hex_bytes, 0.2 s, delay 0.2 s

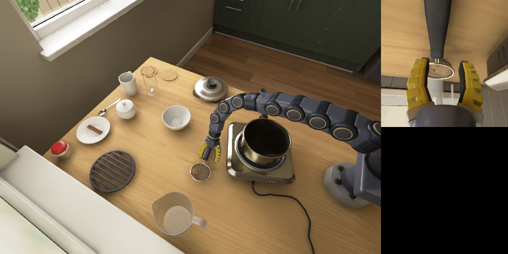R 70 711 344, -16 86 -48, 94 -1 -34, 46. Camera 760, 0 82 57, 100 1 0

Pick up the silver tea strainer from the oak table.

8A27D37E580A64E7F5804
